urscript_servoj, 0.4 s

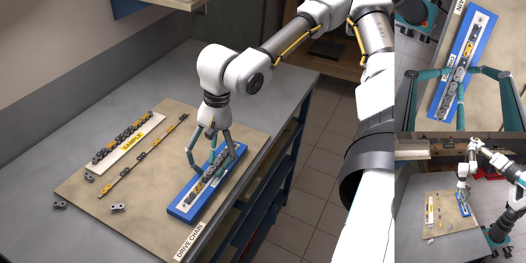R joints -47 117 52 143 97 -69 81, 417 -201 49, 2 11 -99, 99 -13 0, 39, tips 0 -28 200, 22 12 199, -20 13 198. Torso joints 277. Base. Camera 104 314 694, 43 -63 -65, -84 -54 -3
servoj([-0.8212, 2.0465, 0.9102, 2.4975, 1.7008, -1.1994, 1.4216])
rq_move(199)
set_thumb([0.000, -0.028, 0.200])
set_index([0.022, 0.012, 0.199])
set_middle([-0.020, 0.013, 0.198])
set_torso([0.277])
set_base([0.000, 0.000, 0.0000])

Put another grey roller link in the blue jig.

servoj([-0.7766, 2.0440, 0.9341, 2.4925, 1.7663, -1.2289, 1.4059])
rq_move(187)
set_thumb([0.000, -0.028, 0.199])
set_index([0.023, 0.013, 0.199])
set_middle([-0.031, 0.017, 0.200])
set_base([0.000, 0.000, -0.0001])
